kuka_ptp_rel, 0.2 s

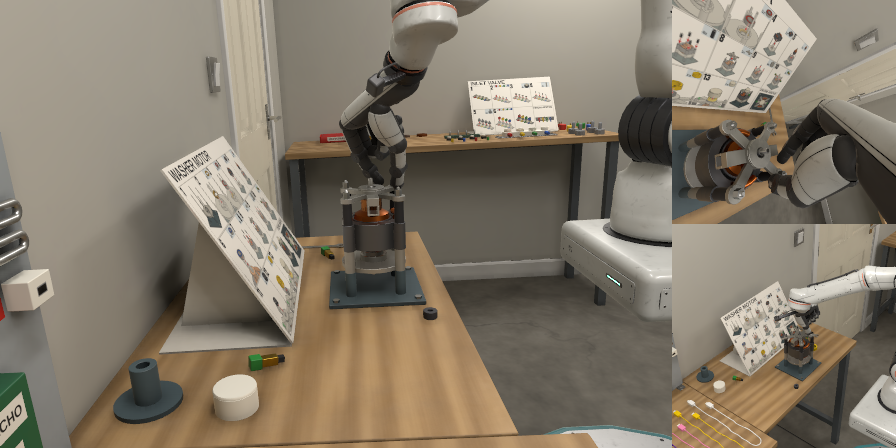R joints -15 2 117 -68 77 54, 525 -34 995, -24 -24 -94, 70 -71 0, 8, tips 21 45 177, 22 86 178, 9 62 105, -14 57 94, -30 55 85. Torso joints 470. Base. Camera 599 871 1165, 2 -96 -27, -100 0 -6

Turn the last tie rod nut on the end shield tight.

PTP_REL {A1 -0.40, A2 -3.44, A3 3.91, A4 -0.04, A5 -0.09, A6 0.67}
GRIP(5.1)
SET_thumb({thumb_x 0.7, thumb_y 0.4, thumb_z -0.6})
